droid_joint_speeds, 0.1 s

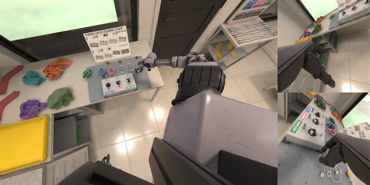R joints -26 50 94 64 -32 -23, 340 -514 907, -1 0 -100, 96 28 -1, 1, tips 14 34 124, 21 57 126, 5 44 64, -12 42 57, -28 40 52. L joints -39 2 143 13 -69 -19, 250 240 1022, 0 0 -100, -94 34 0, 96, tips 15 12 123, 26 -105 124, 5 -106 125, -16 -106 122, -40 -102 103. Torso joints 647. Base. Camera 177 -49 1732, 10 -30 -95, -94 -33 0

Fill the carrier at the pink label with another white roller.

[0.44, -0.75, 0.17, -1.37, -0.52, 0.97, 0.99, 0.000, 0.000, 0.000, 0.000, 0.000, 0.000, 0.000, 0.000, 0.000, 0.000, 0.000, 0.000, 0.000, 0.000, 0.000, -0.02, 0.03, 0.00, 0.01, 0.01, 0.02, 0.00, 0.000, 0.000, 0.000, 0.000, 0.000, 0.000, 0.000, 0.000, 0.000, 0.000, 0.000, 0.000, 0.000, 0.000, 0.000, 0.000, 0.000, 0.000, 0.00]
